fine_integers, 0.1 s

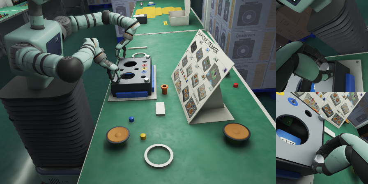R 457 -132 97, 0 0 -100, 91 -41 1, 18, tips 13 23 104, 18 54 105, 3 54 106. L 457 147 96, -1 0 -100, 77 64 0, 18, tips 14 -24 105, 17 -54 105, 3 -54 105. Base. Camera 672 -1042 612, -10 83 -54, 99 5 -9
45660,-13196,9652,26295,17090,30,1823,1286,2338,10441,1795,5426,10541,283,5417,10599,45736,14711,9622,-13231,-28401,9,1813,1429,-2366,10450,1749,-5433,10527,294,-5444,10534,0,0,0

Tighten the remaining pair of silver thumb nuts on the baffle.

45612,-13203,9676,25937,17599,-123,2019,1291,2186,10439,1767,5453,10525,290,5570,10599,45652,14666,9659,-12590,-28683,23,1995,1423,-2344,10430,1730,-5500,10515,298,-5517,10534,-7,2,3
